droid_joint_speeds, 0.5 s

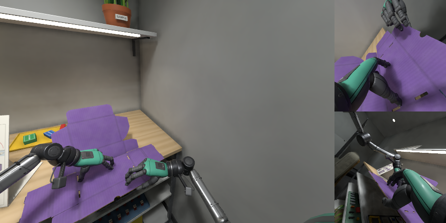R joints 15 15 1 93 100 -76 -79, 480 -91 34, 19 75 -63, 16 61 77, 44, tips 16 16 124, 24 75 125, 6 75 126, -10 40 66, -21 39 60. L joints 67 27 -61 75 78 -58 -49, 606 38 14, 22 1 -98, -18 98 -3, 96, tips 14 13 123, 22 -104 125, 6 -106 125, -10 -40 66, -21 -39 59. Torso joints 226. Base. Head -26 17. Camera 149 -41 491, 81 -42 -41, -43 -90 6

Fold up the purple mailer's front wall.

[0.32, 0.05, -0.14, -0.05, -0.18, 0.04, 0.31, 0.68, -0.002, 0.007, 0.001, 0.000, 0.000, 0.000, 0.000, 0.000, 0.000, 0.000, 0.000, 0.000, 0.000, 0.000, 0.000, 0.00, 0.00, 0.00, -0.01, 0.00, 0.00, -0.01, 0.00, 0.000, -0.002, 0.001, 0.000, -0.004, -0.001, 0.000, 0.000, 0.000, 0.000, 0.000, 0.000, 0.000, 0.000, 0.000, 0.000, 0.000, 0.000, 0.000, 0.00, 0.00]
